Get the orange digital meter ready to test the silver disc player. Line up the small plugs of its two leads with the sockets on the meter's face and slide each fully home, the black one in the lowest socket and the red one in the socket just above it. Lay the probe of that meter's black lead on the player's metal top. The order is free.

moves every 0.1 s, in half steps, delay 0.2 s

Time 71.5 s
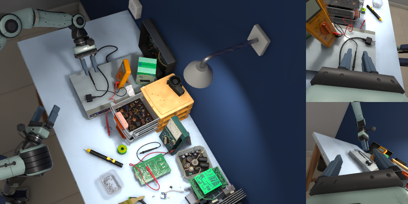C559 R442889462529489595570435471094e448829379 L482892508534566433411500455033e401825513

L500546503
L501536502
L500524500
L500514500
L500506500
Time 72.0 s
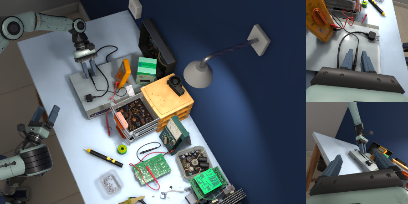C559 R442889462529489595570435471094e448829379 L482900509533567434411500455027e402831515

hold
hold
L500500500500500500473
hold
hold
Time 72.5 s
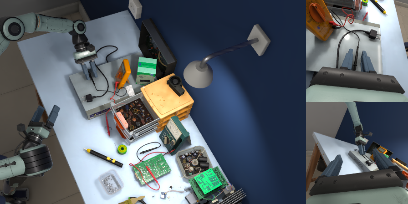C559 R442889462529489595570435471094e448829379 L482902509533567434411500455027e403832515

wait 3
L499494498
L499488496500498500500
L500482490499492498500
L499480486499484498500
L498484481498474497500
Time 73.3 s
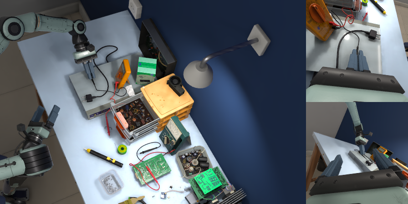C559 R442889462529489595570435471094e448829379 L482901509534567434411500455007e402831515

L497490477498466497500
L497500477495462496500
L497508480496462498500
L496514485496468498500
L497516490497478500500
